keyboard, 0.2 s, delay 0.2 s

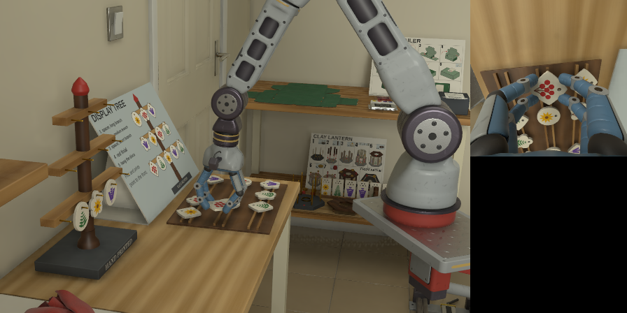R -28 560 1403, -9 100 0, -96 -9 26, 31, tips 19 -23 145, 18 24 146, -18 23 146, -18 -25 146. Base. Camera 614, 1 30 95, 100 -2 0

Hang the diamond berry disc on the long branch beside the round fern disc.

> a18 r12 s25 i1 j8 x15
